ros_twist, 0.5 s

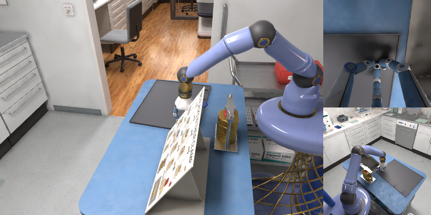R 562 110 21, 1 0 -100, 58 81 0, 13, tips 0 -15 147, 13 6 146, -13 7 147. Base. Camera 438 1064 779, 19 -80 -57, -98 -21 -4

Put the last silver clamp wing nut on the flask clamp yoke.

twist: {linear: {x: -0.001, y: 0.001, z: 0.053}, angular: {x: 0.00, y: 0.00, z: 0.00}}
gripper: {position: 0.000}
thumb: {thumb_x: 0.000, thumb_y: 0.000, thumb_z: 0.000}
index: {index_x: 0.000, index_y: 0.000, index_z: 0.000}
middle: {middle_x: 0.001, middle_y: 0.001, middle_z: -0.002}
cmd_vel: {linear: {x: 0.000, y: 0.000}, angular: {z: 0.000}}
